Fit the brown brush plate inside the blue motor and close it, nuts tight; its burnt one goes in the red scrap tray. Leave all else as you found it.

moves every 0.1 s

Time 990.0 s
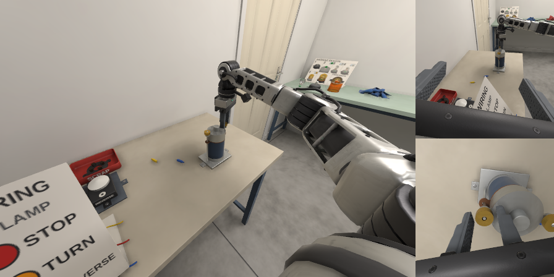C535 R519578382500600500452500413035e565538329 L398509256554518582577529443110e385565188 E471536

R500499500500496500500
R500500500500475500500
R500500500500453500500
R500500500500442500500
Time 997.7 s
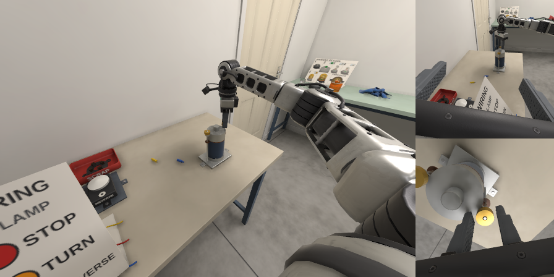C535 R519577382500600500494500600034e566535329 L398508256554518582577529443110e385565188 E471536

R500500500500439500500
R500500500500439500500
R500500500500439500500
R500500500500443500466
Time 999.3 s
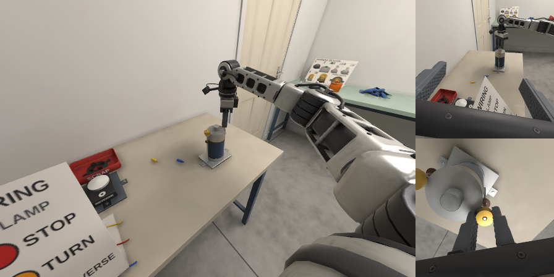C535 R519578382500600500519500598023e566535329 L398508256554518582577529443110e385565188 E471536

R500500500500561500500
R500500500500561500500
R500500500500561500500
R500500500500561500500
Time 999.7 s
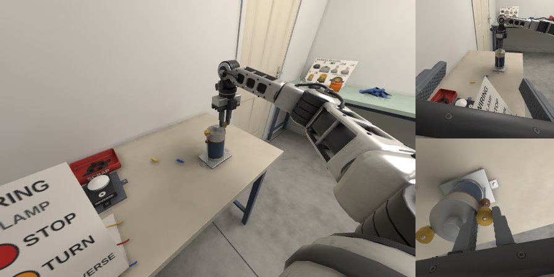C535 R519578382500600500589500546023e566536329 L398509256554518582577529443110e385565188 E471536

R500500500500561500500
R500500500500561500500
R500500500500561500500
R500500500500561500500
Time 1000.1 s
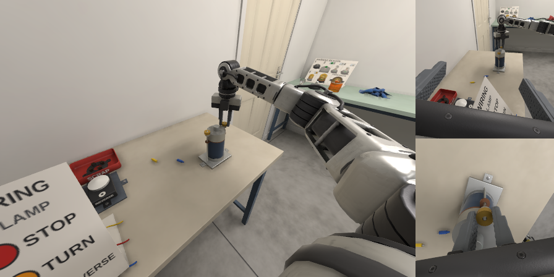C535 R519578382500600500591500459023e566537329 L398509256554518582577529443110e385565188 E471536

R500500500500561500500
R499500500500561500500
R499500500500561500500
R499500500500561500500
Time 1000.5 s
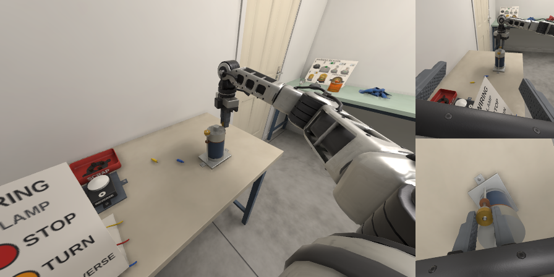C535 R519578382500600500525500403023e565538329 L398508256554518582577529443110e385565188 E471536

R499500500500561500500
R499500500500557500500
R499500500500536500500
hold
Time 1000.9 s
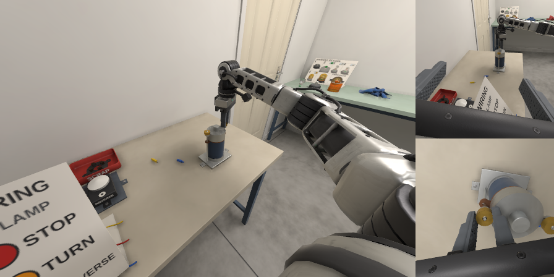C535 R519578382500600500452500412023e565538329 L398508256554518582577529443110e385565188 E471536

R499500500500502500500
hold
hold
R499500500500499500511
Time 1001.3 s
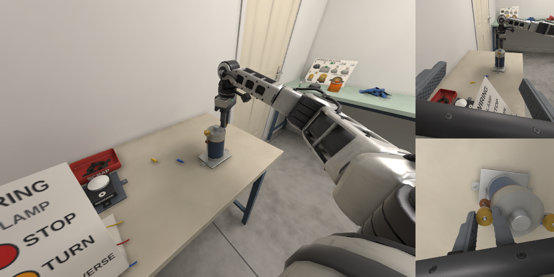C535 R519578382500600500450500413023e565538329 L398508256554518582577529443110e385565188 E471536

hold
hold
R501500500500500500500
R501500500500496500500
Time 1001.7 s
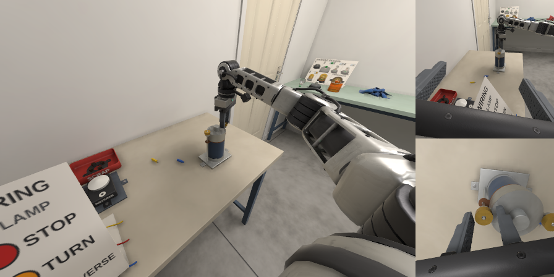C535 R519578382500600500451500413034e565538329 L398509256554518582577529443110e385565188 E471536

R500500500500477500500
R500500500500456500500
R500500500500445500500
R500500500500443500500
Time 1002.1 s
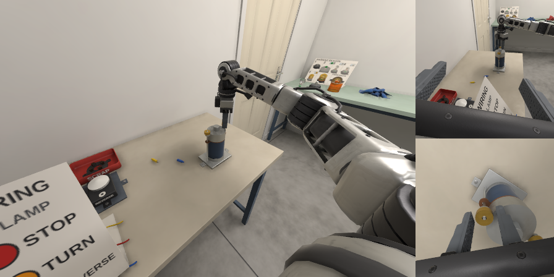C535 R519578382500600500502500400034e566538329 L398509256554518582577529443110e385565188 E471536

R500500500500443500500
R500500500500443500500
R500500500500443500500
R500500500500443500500
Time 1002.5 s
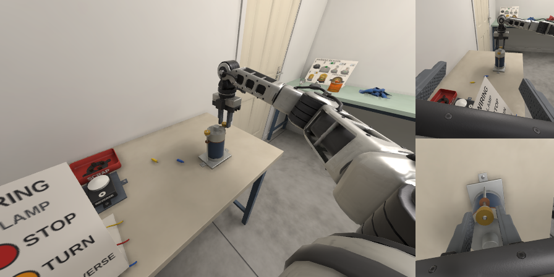C535 R519578382500600500576500435034e566537329 L398508256554518582577529443110e385565188 E471536

R500500500500443500500
R500500500500443500500
R500500500500443500500
R500500500500444500500
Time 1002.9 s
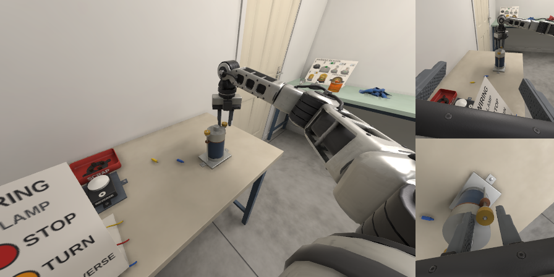C535 R519578382500600500599500513034e566537329 L398509256554518582577529443110e385565188 E471536

R500500500500444500500
R500500500500443500500
R500499500500443500500
R500499500500443500500
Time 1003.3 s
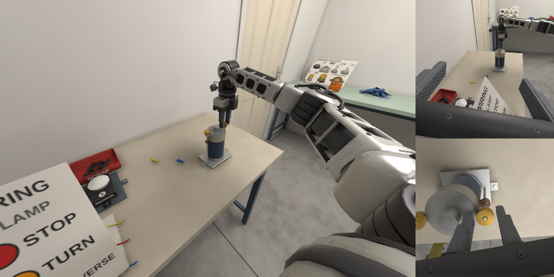C535 R519578382500600500557500582034e566536329 L398509256554518582577529443110e385565188 E471536

R500500500500443500500
R500501500500443500500
R500500500500443500500
R500500500500443500500
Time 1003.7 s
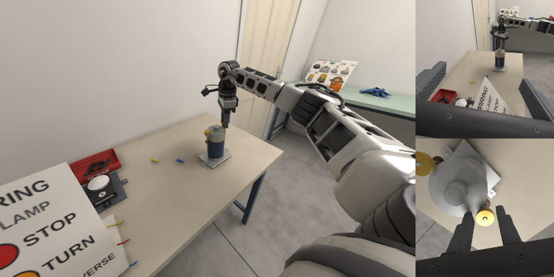C535 R519578382500600500476500597034e566536329 L398509256554518582577529443110e385565188 E471536

R500500500499443500500
R500500500499443500500
R500500500500443500500
R500500500500443500500
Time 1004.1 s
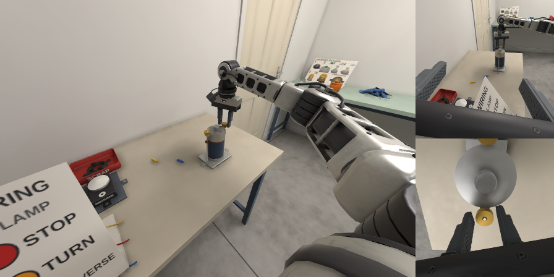C535 R519578382500600500412500547034e566535329 L398509256554518582577529443110e385565188 E471536

R500500500500443500500
R500500500500447500500
R500500500500467500500
R500500501500488500500
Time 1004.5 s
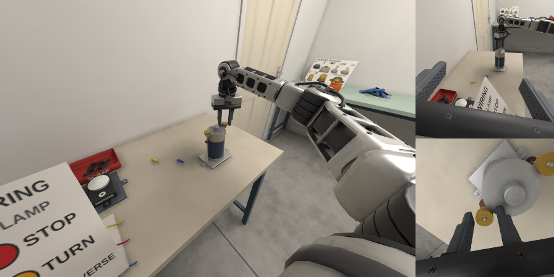C535 R519578382500600500402500479034e566535329 L398508256554518582577529443110e385565188 E471536

R500500501500498500500
R500500500
R500500500500500500466
R500500500
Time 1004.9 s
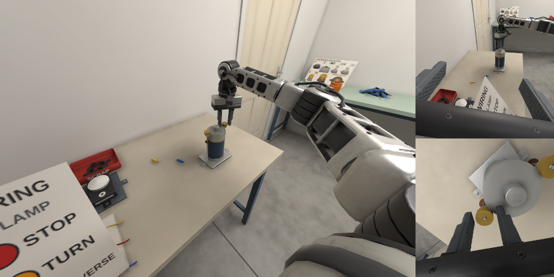C535 R519578382500600500403500477024e566535329 L398508256554518582577529443110e385565188 E471536

hold
hold
R500500500500504500500
R500500500500523500500
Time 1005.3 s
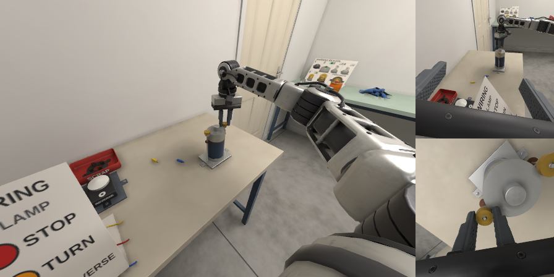C535 R519578382500600500401500483024e566535329 L398508256554518582577529443110e385565188 E471536

R500500500500545500500
R500500500500555500500
R500500500500556500500
R500500500500557500500e501498500
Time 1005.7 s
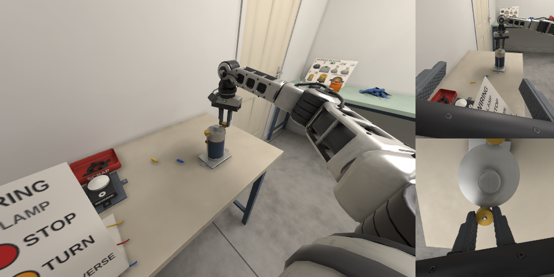C535 R519578382500600500419500558024e566535329 L398508256554518582577529443110e385565188 E471536

R500500500500557500500
R500500500500557500500
R500500500500557500500
R500500500500557500500
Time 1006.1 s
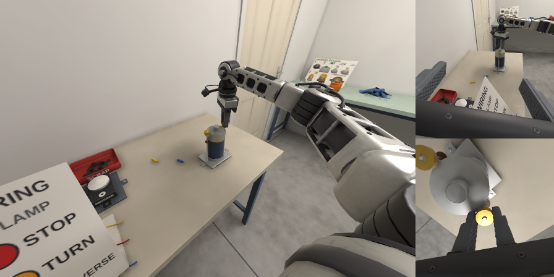C535 R519578382500600500489500599024e566535329 L398508256554518582577529443110e385565188 E471536

R500500500500557500500
R500500500500557500500
R500500500500557500500
R500500500500557500500
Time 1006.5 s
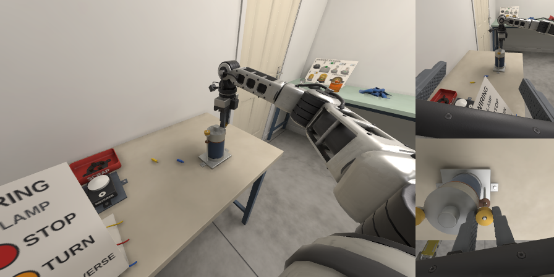C535 R519578382500600500567500574024e566536329 L398509256554518582577529443110e385565188 E471536

R500500500500557500500
R500500500500557500500
R500500500500557500500
R500500500500557500500
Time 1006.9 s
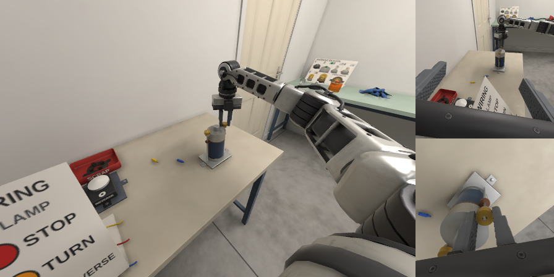C535 R519578382500600500600500500024e566537329 L398509256554518582577529443110e385565188 E471536

R500500500500557500500
R500500500500557500500
R500500500500557500500
R500500500500557500500
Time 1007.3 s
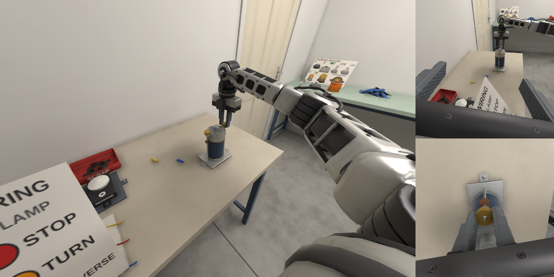C535 R519578382500600500567500425024e566538329 L398509256554518582577529443110e385565188 E471536

R500500500500557500500
R500500500500557500500
R500500500500557500500
R500500500500557500500e500499500
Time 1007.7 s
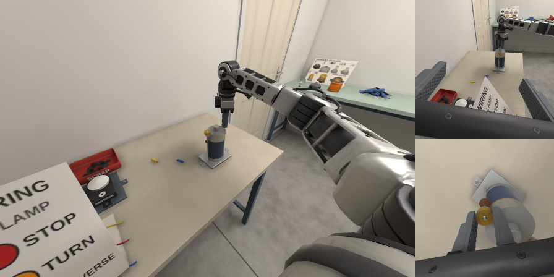C535 R519578382500600500489500401024e565538329 L398508256554518582577529443110e385565188 E471536

R500500500500553500500
R500500500500533500500
R500500500500513500500
hold
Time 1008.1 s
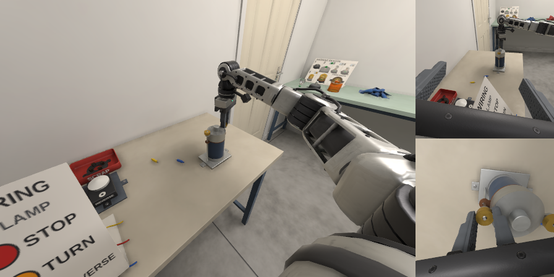C535 R519578382500600500450500413024e565538329 L398509256554518582577529443110e385565188 E471536

hold
R500500500500499500511
hold
hold
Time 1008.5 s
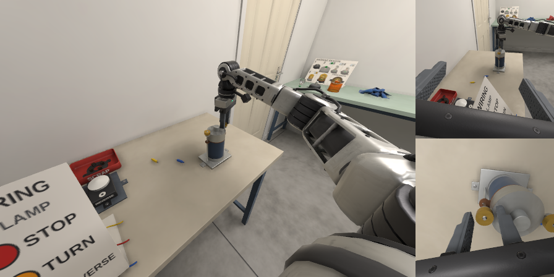C535 R519578382500600500451500413035e565538329 L398509256554518582577529443110e385565188 E471536

hold
R500500500500496500500
R500500500500476500500
R500500500500454500500
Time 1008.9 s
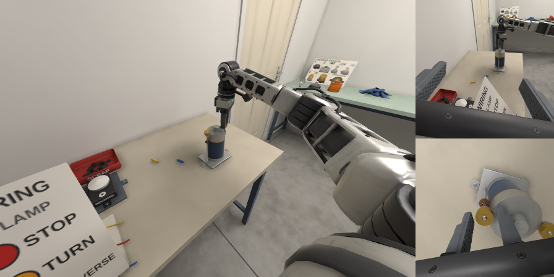C535 R519578382500600500473500404035e565538329 L398509256554518582577529443110e385565188 E471536

R500500500500442500500
R500500500500440500500
R500499500500440500500
R500499500500440500500
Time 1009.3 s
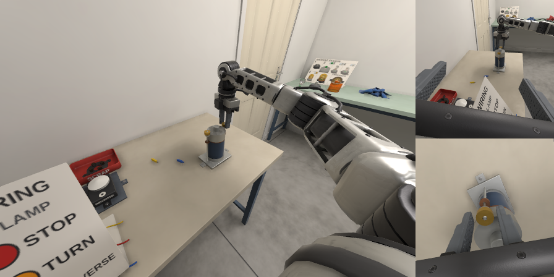C535 R519578382500600500557500418035e566538329 L398509256554518582577529443110e385565188 E471536

R500500500500440500500
R500501500500440500500
R500500500500440500500
R500500500500440500500
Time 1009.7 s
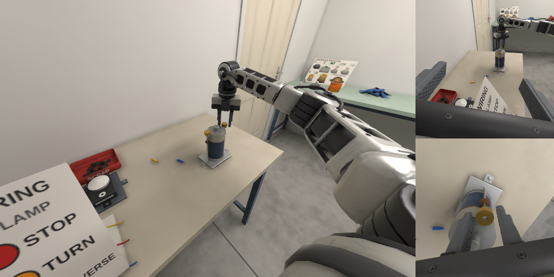C535 R519578382500600500600500492035e566537329 L398509256554518582577529443110e385565188 E471536

R500500500500440500500
R500500500500440500500
R500500500500440500500
R500500500500440500500
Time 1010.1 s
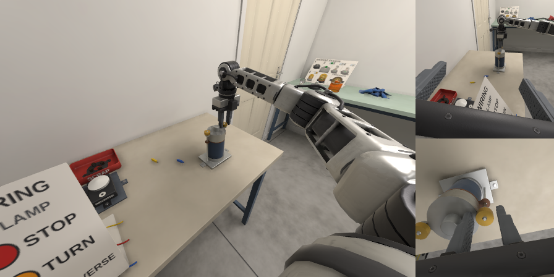C535 R519578382500600500569500572035e566536329 L398509256554518582577529443110e385565188 E471536

R500500500500440500500
R500500500500440500500
R500500500500440500500
R500500500500440500500
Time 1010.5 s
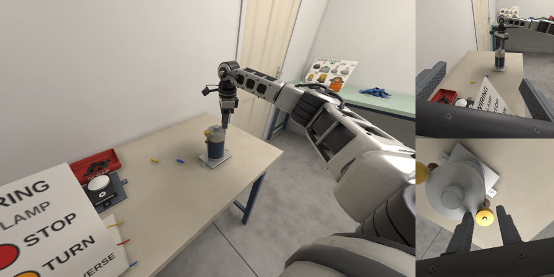C535 R519578382500600500488500599035e566536329 L398509256554518582577529443110e385565188 E471536

R500500500500440500500
R500500500500440500500
R500500500500440500500
R500500500500440500500
